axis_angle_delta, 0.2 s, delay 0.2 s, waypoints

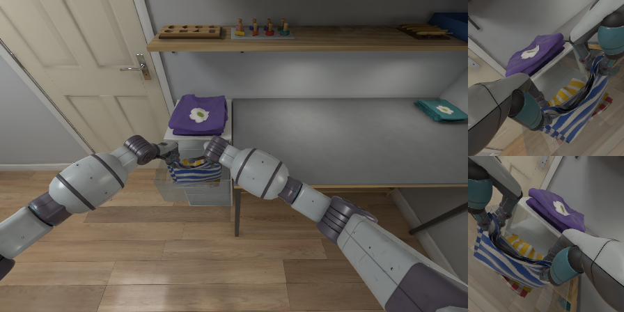R 732 105 797, 5 1 -100, 98 20 5, 0, tips 21 45 154, 30 64 155, 4 65 155. L 729 285 799, 4 -1 -100, -98 19 -4, 0, tips 21 -45 154, 30 -64 155, 3 -62 154. Base. Head 0 49. Camera 164 0 1492, 66 0 -75, 0 -100 0

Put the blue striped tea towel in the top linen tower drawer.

right position: 1.0 0.0 -1.5; rotation: -0.27 -0.96 0.10 0.5; gripper: 0.0; thumb: 0.6 4.3 -2.0; index: -0.1 -2.9 -1.4; middle: 0.3 -1.3 -0.6
left position: 1.0 0.0 -1.2; rotation: 0.07 -1.00 0.04 1.1; thumb: 0.6 -4.2 -2.0; index: -0.2 2.8 -1.4; middle: 0.3 1.2 -0.7
base: 0.0 0.0 0.0
head: 0.0 -0.1
